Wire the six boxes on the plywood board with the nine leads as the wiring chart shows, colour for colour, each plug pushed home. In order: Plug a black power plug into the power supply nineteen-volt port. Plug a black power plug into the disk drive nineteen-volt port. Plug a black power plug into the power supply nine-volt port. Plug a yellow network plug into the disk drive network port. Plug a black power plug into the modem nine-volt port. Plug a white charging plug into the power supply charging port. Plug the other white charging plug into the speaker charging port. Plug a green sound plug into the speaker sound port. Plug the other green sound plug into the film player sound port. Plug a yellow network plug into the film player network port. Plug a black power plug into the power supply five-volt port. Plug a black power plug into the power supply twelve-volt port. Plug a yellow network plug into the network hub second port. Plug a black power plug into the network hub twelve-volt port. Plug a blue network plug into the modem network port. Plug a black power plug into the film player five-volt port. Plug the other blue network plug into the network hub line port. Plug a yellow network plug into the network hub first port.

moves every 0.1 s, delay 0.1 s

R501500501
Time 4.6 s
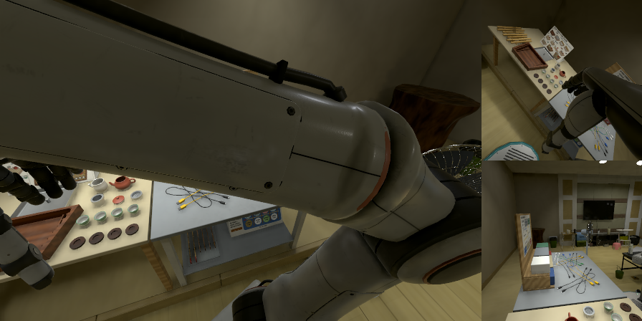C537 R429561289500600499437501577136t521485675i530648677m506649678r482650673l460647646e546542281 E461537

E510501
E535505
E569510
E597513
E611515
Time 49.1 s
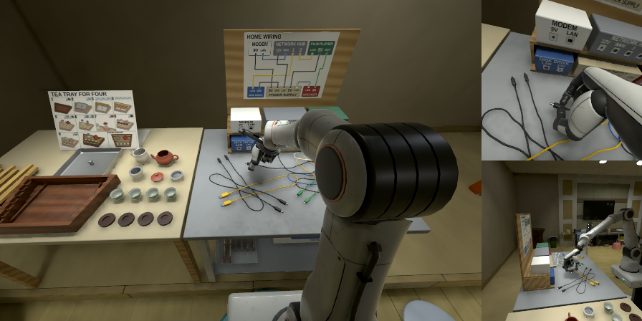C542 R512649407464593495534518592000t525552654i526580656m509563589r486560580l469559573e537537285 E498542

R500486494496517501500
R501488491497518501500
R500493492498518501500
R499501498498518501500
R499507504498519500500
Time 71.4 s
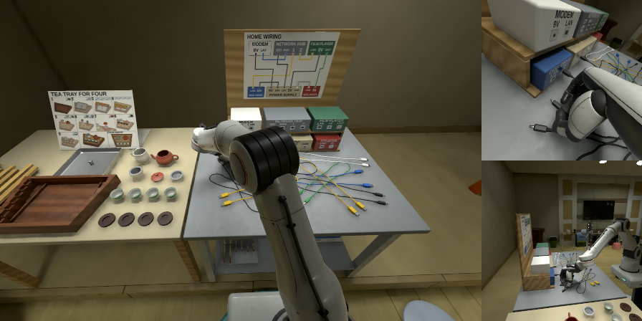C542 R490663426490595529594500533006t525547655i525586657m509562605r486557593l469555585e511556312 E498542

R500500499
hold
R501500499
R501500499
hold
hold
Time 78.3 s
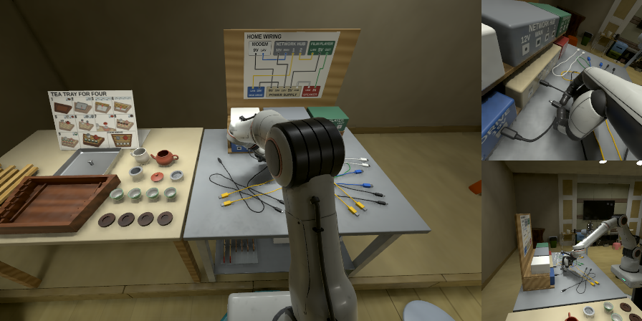C542 R534656423503595530600496505000t524552654i526580657m509564589r486561580l469560572e525550309 E498542

R499498500t501506498i501494497
R500499500t501503499i501496498
Ri500497498m500500501r500500501l501499501
Rt500503499m500499502
Rr500499502l501499502
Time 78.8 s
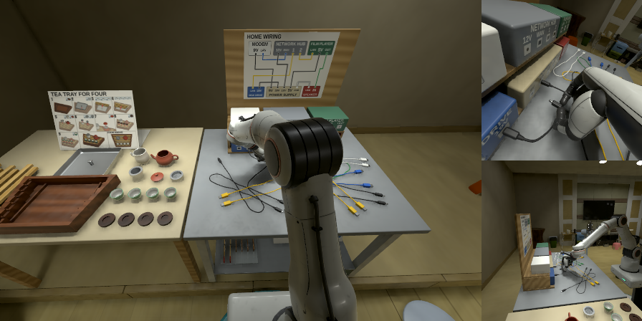C542 R533656423503595531600495506000t525552654i526581657m509564590r486561580l469559573e525550309 E498542

R500499502m500499502
R500498508500498500500
R500498513499496500500
R501498516499495500500
R500498517500495499500
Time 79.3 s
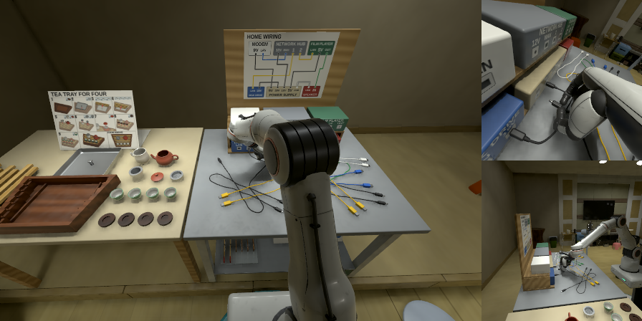C542 R533656427502595530599495509000t524552654i526581657m509563592r486560582l469558574e525551311 E498542

R500497515500496499500
R500498510500497500500
R501498506i501496499
R501498504
R500499504
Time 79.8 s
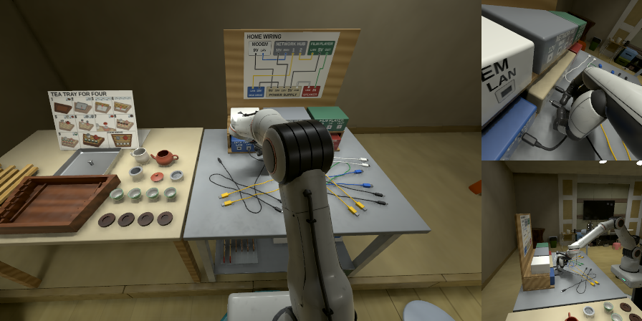C542 R533655434501596529599495515000t524552654i526581657m509563592r486560582l469558574e525553314 E498542

R500499503
hold
hold
hold
Rm500500501l501500501
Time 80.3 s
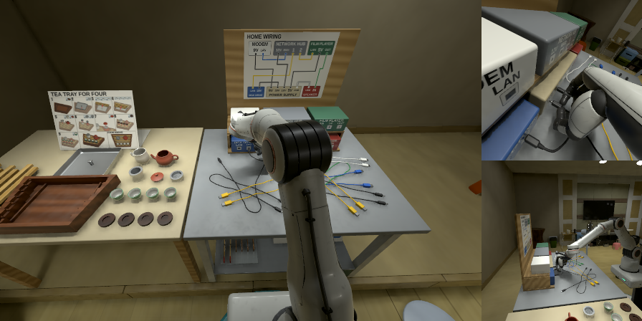C542 R533655435501595530599495515000t524551654i526580657m509563592r486560582l469558575e525554315 E498542

Rt501506498i501494497m500501500l501500500
R500499500t501506497m500501498r500501498l500501499
R500499501t501507497i501493496l500501498
R500499502t501507497i501492496m500500498
R500499503t501508497i501491496
R500499504t502510496i502490495m500500499
R500499505t502511495i502489494r499501499
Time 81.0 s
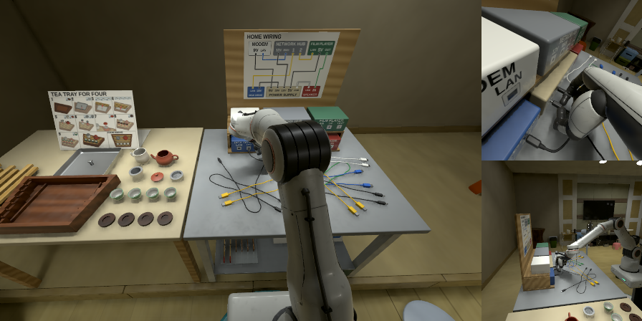C542 R533655436501596530599495515000t524552654i526580657m509564590r486561580l469559573e525555316 E498542

R500499505t502513494i502487493
R500499506t503514494i503486493
R500499507
R500499507
R500499506
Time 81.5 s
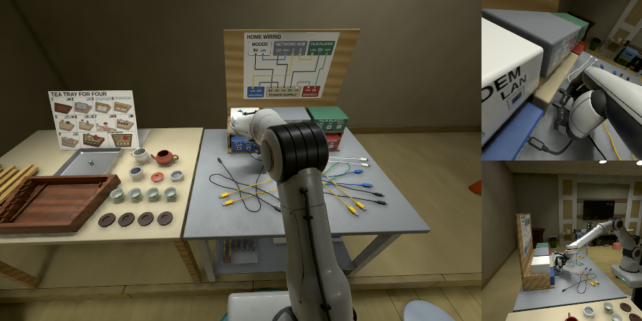C542 R533655438501596530599495514000t523553654i527580657m509564589r485561580l469559572e525556318 E498542

hold
R499499506
hold
hold
hold
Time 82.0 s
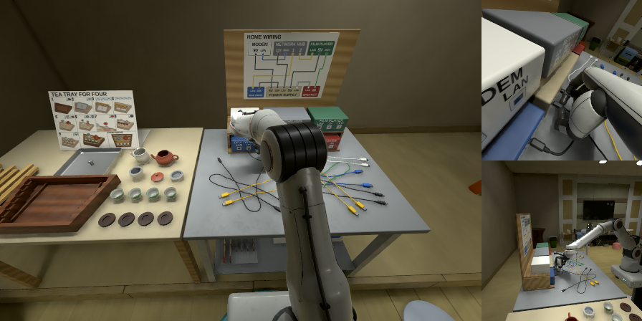C542 R533655438501595530599495514000t522553654i527580657m509564589r485561580l469559572e525556318 E498542

R500499502
R501500499t503510496i501489495
Rt500503498i500496498
R500500501499500500500t499500500i500501500
R500499501t500499500
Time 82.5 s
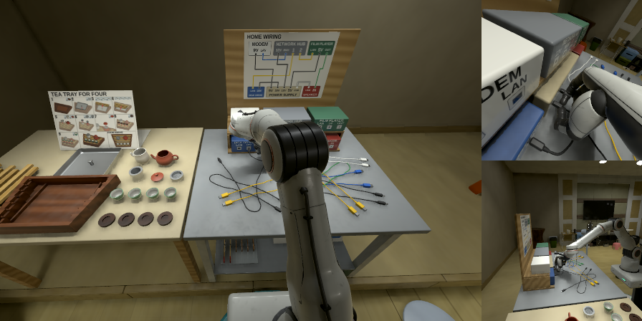C542 R533655438501595530599495515000t523552654i526580657m509564589r485561580l469559572e525556317 E498542

Rt500498500i500502500
R501499500t500498500i500502500
Rt500498500i500502500
Ri500502500
Rt501500500i500503500
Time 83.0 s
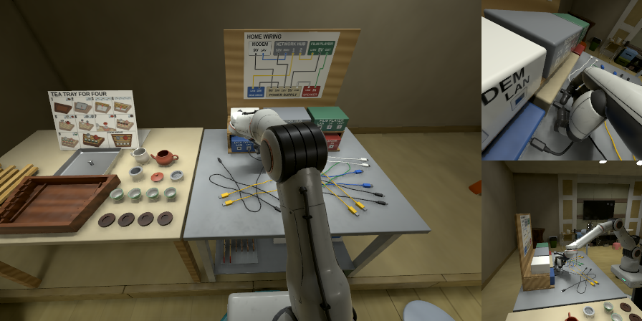C542 R533655438501596530599495514003t522549654i526583656m509564589r485561580l469559572e525556318 E498542

R501498499t500501500
R501492496
R501486491
R501483481t501500500m500499505r500498503l501498503
R501484472500499500500t501497500i499502500m500498510r500497505l501497504
R501488468500494500500t502494500i499504500m500498511r500497509l501497508
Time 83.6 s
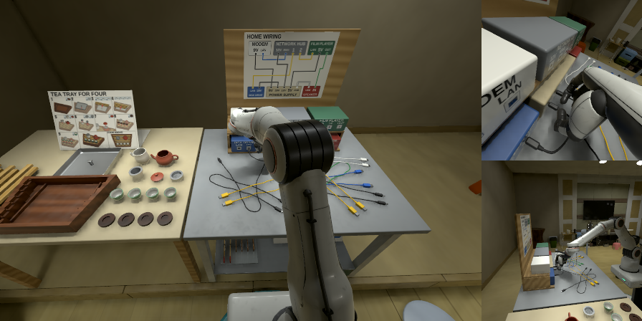C542 R533650432501595530599495515003t523550654i526585657m509563592r486560582l469558574e526550310 E498542

R502492469500488501500m500500509r500498507
R502493471499484501500i499502500m500500506r500500505l501499505
R502493473499482501500r500500503
R499493473499481501500m500500502r500500503l501500503
R497493474500482501500r500500503
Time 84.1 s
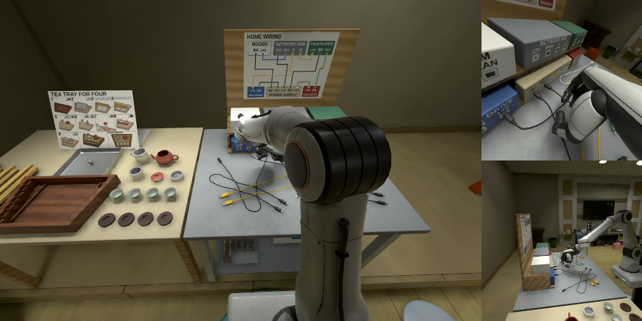C542 R533646417492595529592495540010t524544654i525589657m509561604r486558591l470555582e532539290 E498542

R494494474500482501500r500500502l500500502
R491495476499482501500
R489495477499482501500r500499501
R487495478500482501500
R485496479500481501500
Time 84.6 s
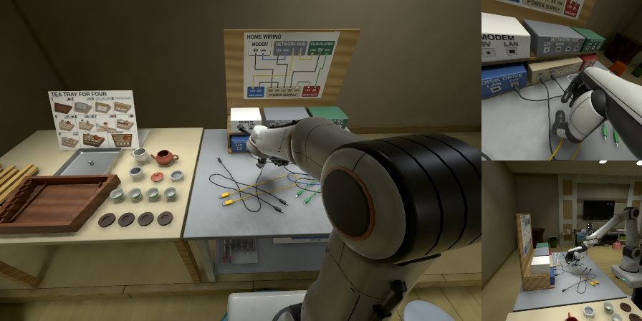C542 R528643405483595525575496566010t524544654i525589657m509561605r486557593l469555585e536535275 E498542

R484497482499481501500
R483497483499481501500
R482498484499482501500
R481498485499483501500
R482499487499484501500
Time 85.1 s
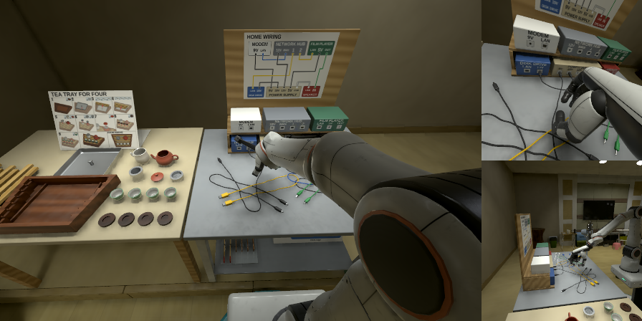C542 R518642394475595516544497590010t524544654i525589657m509561605r486557594l469555585e539533262 E498542

R482499489499484501500
R483499490499485501500
R483499490499486501500
R483499490499486502500
R482499489499485502500
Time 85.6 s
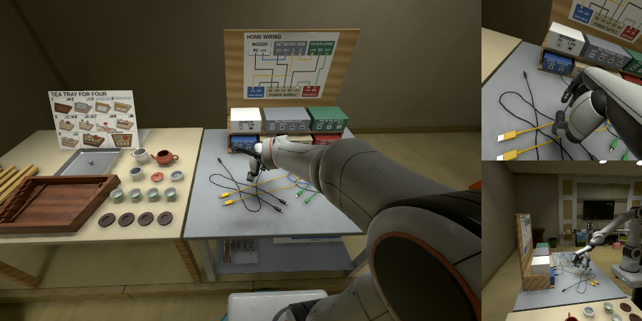C542 R509642388472596508520498598010t524544654i525589657m509561605r486557594l469555585e540533260 E498542

R480500489499484501500
R478502488499482501500
R479506488499481502500
R481511489499481502500
R484516492498482502500
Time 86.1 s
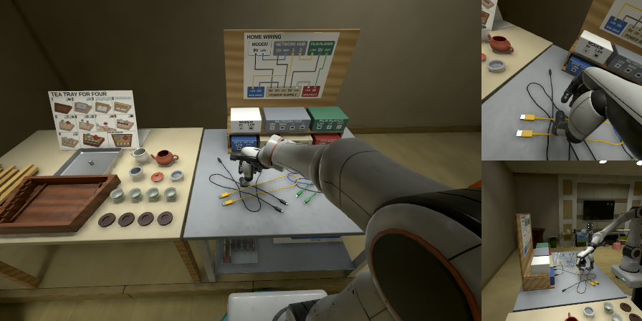C542 R499643381471596498489499599010t524544654i525589657m509561605r486557594l469555585e539533261 E498542

R489521495498482502500
R494516498499487502500
R498507499
hold
hold
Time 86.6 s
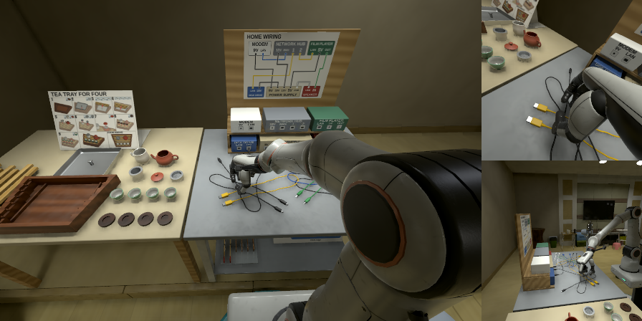C542 R494651378472595489464500593010t524544654i525589657m509561605r486557594l469555585e538534271 E498542

hold
hold
hold
R499500500
hold
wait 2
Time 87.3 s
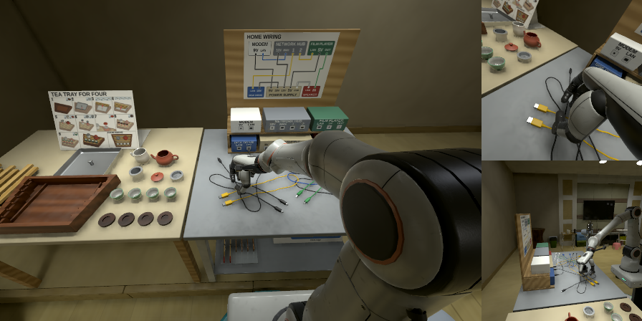C542 R494651378471595489464500593010t524544654i525589657m509561605r486557594l469555585e538534271 E498542

R493503497497496499500
R485507495495491498500
R482512495493489496500
R483514495493489496500
R487515496495491498500
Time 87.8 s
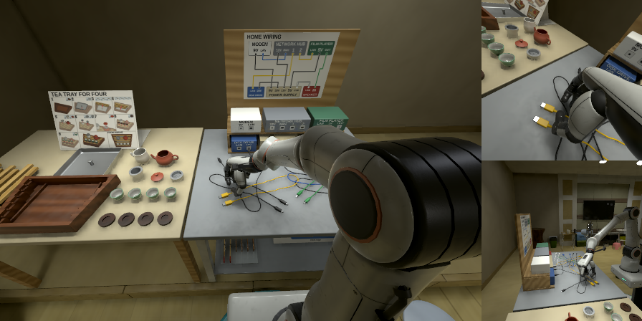C542 R488655376477595478453509588010t524544654i525589657m509561605r486557594l469555585e536536280 E498542

R492514497497494499500
R497511499
R500509499
R501507499500500500500
R501504499
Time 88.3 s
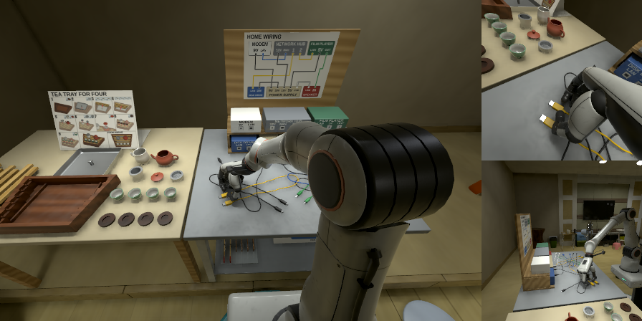C542 R485662374481594472447514584010t524544654i525589657m509561605r486557594l469555585e535537286 E498542

R500502501502498501500t500500501
R499502503504496503500
R499502504505496504500
R498502504506496505500
R497502505506497504500
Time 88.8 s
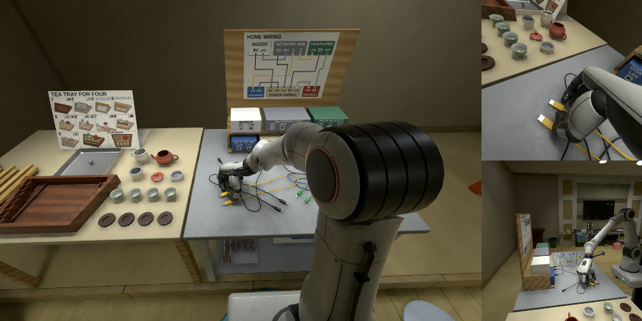C542 R484663376480595476443509581010t524544655i525589656m509561605r486557594l469555585e535538287 E498542

R497502507505498503500
R499502505503499502500i500501501
hold
Ri500502501
hold
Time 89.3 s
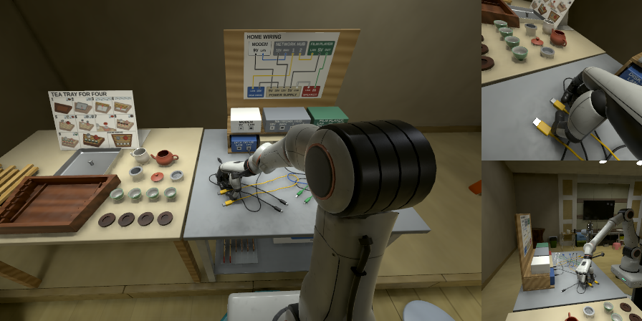C542 R483663379476595481439500580010t525544654i525588656m509562605r486557594l469555585e535538289 E498542

Ri499502501
hold
R500500499t498500501
hold
R501500500
R501500500
Rt499501501
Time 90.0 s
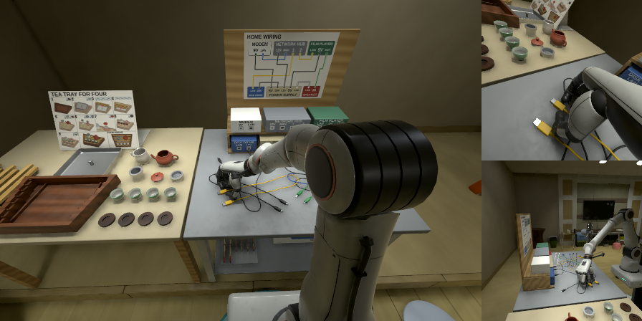C542 R483663379476595481440500580010t524544655i525590657m509562605r486557594l469555585e535538289 E498542

Rt500505500i501495500
hold
Ri500495500
Rt500498500i500498500
Rt500499499i500498499r500500499l501500499
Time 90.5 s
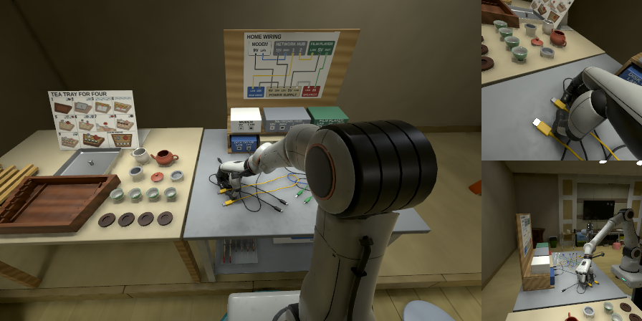C542 R483663379476595481440500580004t524548655i525586657m509562605r486557594l469555585e535538289 E498542

Rt501502498i501496498m500500496r500500496l501501497
Rl501501496
R501497499t501504498i501496498m500500495r500500496l501501496
R501491499t500502499i500499499m500500495r500500496l501501496
R501485500499501500500t500502500i500499500r500500496
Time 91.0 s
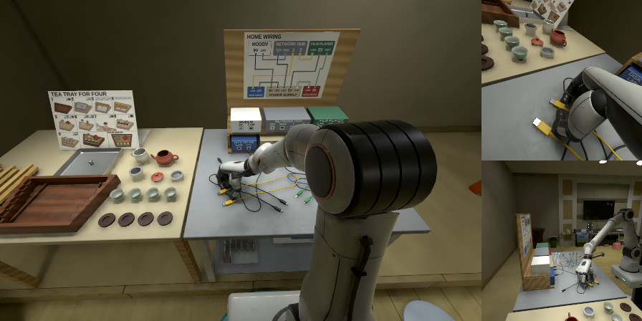C542 R483663379476595481440500580002t525549653i526583655m509562600r486557589l470556580e535538288 E498542

R501481500498505499500m500500496r500501496l500501497
R501480501497510498500t500502500i500497500m500500496r500501496l500501497
R501480501496514498500t500503499m500500496r500501496l500501497
R502482502496517498500t500504499i500496498m500501496r500501497l500501497
R504482504495518497500t501505498i501496497m500501497r500501497
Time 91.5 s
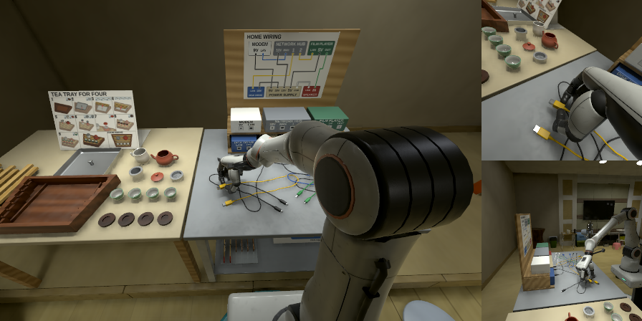C542 R483653380475595480454506589002t524549654i525583656m509562593r486558583l470558575e536536279 E498542

R505482505495518497500t501505498i501495497m500501497r499502498l500501498
R506484507496518498500t501506498m500501498r499502498
R508486508496518499500i501495498
R510488510496517499500t501506498i501494498r500502499
R511491511496517499500
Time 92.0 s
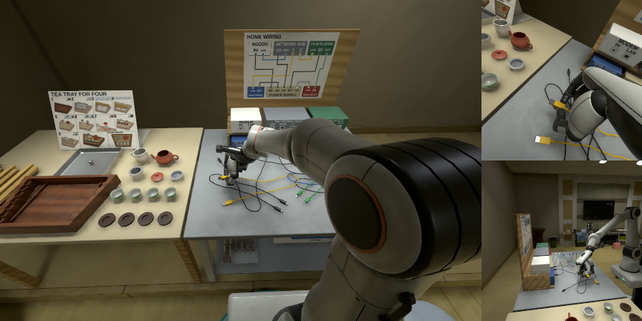C542 R486645383470594481487516598002t524550653i526583656m509564589r486560580l469559573e536534274 E498542

R512494512497518499500t501506498
R512496513497518499500
R512498513498518499500
R512500513499519499500
R511501513500519499500
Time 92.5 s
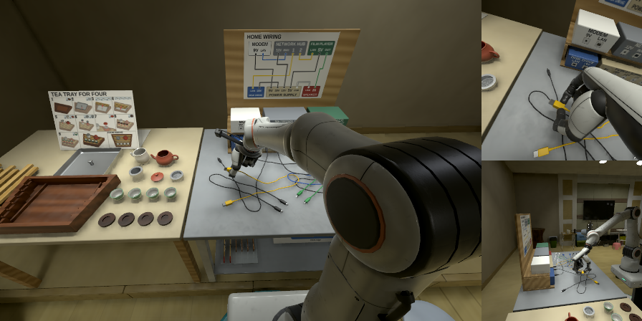C542 R492643390465593486517521596002t524550654i526582656m509564589r486561580l469559572e536535275 E498542

R510502514500518499500
R508503514501518499500
R507504514502518498500
R506505514503519498500
R505506514503519498500
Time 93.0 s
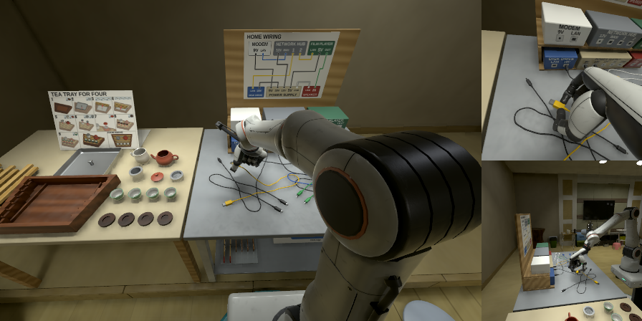C542 R497644400464593501552520583002t524550654i526582656m509564589r486561580l469559572e534536280 E498542

R503506514503518497500
R503506514503518496500
R502507513503518495500
R501508513503518495500
R500508514503518494500
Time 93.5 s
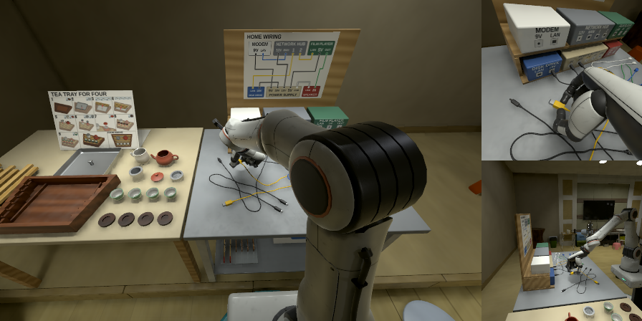C542 R499648408472594518578512561002t524550654i526582656m509564589r486561580l469559572e528539289 E498542

R499508514503518494500
R499508513503518494500
R499508514503518493500
R498508514503517493500
R498509514502516493500
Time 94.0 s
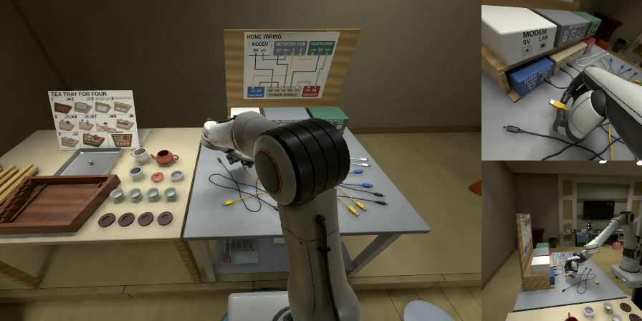C542 R499651416488595529594501535002t524550654i526582656m509564589r486561580l469559572e520545300 E498542

R499509514501511495500
R500508513500505498500
R501504506500502499500
hold
Rt501504499i501496498r500500499
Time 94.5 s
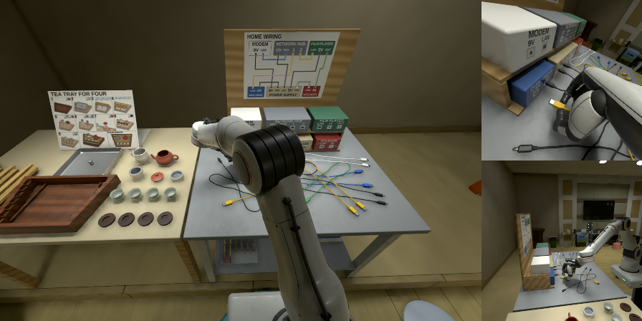C542 R499655423501595531598494518002t524550654i526582656m509564589r486561580l469559572e512554310 E498542

Rt501502500i501497499r499500500
Ri500497499m500500502r500500501l501500501
Rr500499502l501499502
Rm500500502
R502499499
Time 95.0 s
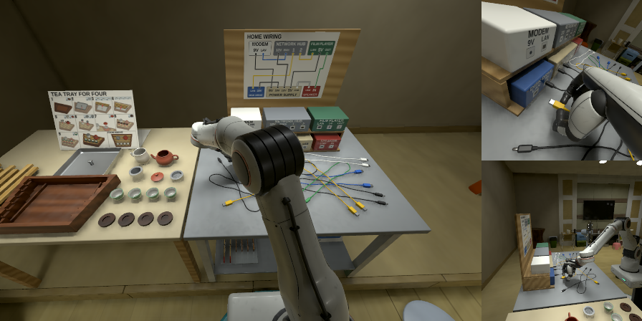C542 R499655423501595531598493518003t524549655i526583657m509564591r486561581l469559573e512554310 E498542

hold
hold
hold
R500499506501501500500
R499499512501502500500
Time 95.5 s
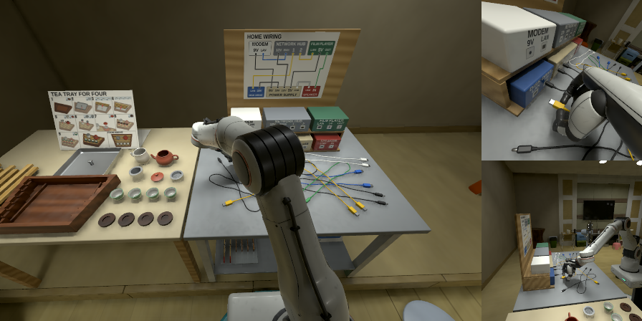C542 R499655423501595531598493518003t524549655i526583657m509564592r486560582l469558574e512554310 E498542

R499499515501503500500
R500499515501503499500t501504498i501496498
R500499514502502499500t501505498m500500499r500501499l500501499
R500499511i501495498r500501498
R500498508501501500500t501506498i501494497m500500498
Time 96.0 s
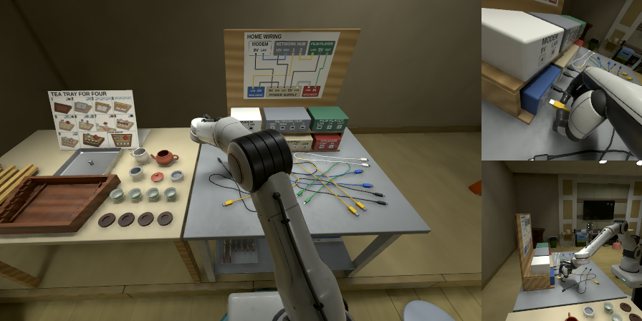C542 R498655431503594533599492513002t525549654i526582656m509564591r486560581l469559574e510560316 E498542

R501498505t501503499i501496498l500500499
R501499504i500497499m499500500l501500500
R501499503m500500502r499500501l501499501
hold
hold
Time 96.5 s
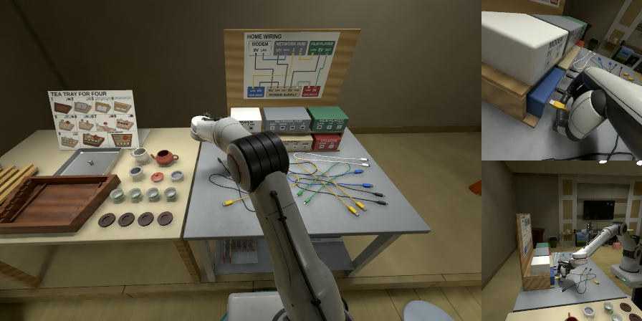C542 R498655434504594533599492512002t525549654i525582657m509564591r486561581l469559573e509563318 E498542

hold
hold
R500499500500500501500t500504499i501496498
R500499500500500502500m500500499r500500499
R501499500500500503500m500500498l500501499
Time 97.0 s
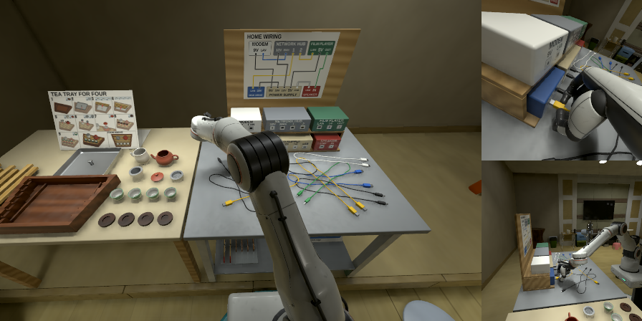C542 R498655434503594533599493512002t525549654i526583657m509564592r485560581l469558574e509563318 E498542

R501498501t501505498i501494497r500501498
R501499502t501506498
R500499503t501507497i501493496
R500499504t501508497i502492496
R500500504t501509496i502491495l501500499
